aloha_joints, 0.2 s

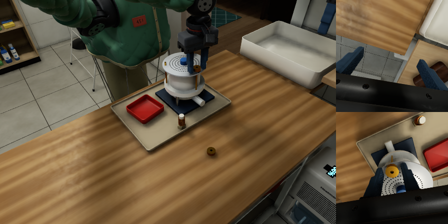R joints -39 140 50 121 -58 71 77, 623 -164 168, 0 0 -100, -25 -97 0, 36. L joints 119 21 -102 71 116 -98 49, 886 55 322, 0 0 -100, 0 100 0, 110. Torso joints 476. Camera 1071 -658 604, -56 46 -69, 67 75 -5
[2.083, 0.372, -1.778, 1.244, 2.017, -1.708, 0.854, 1.00, -0.673, 2.443, 0.865, 2.118, -1.018, 1.231, 1.336, 0.33, 0.476]

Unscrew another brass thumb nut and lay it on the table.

[2.083, 0.371, -1.778, 1.243, 2.017, -1.709, 0.853, 1.00, -0.615, 2.482, 0.789, 2.118, -0.972, 1.177, 1.754, 0.33, 0.475]
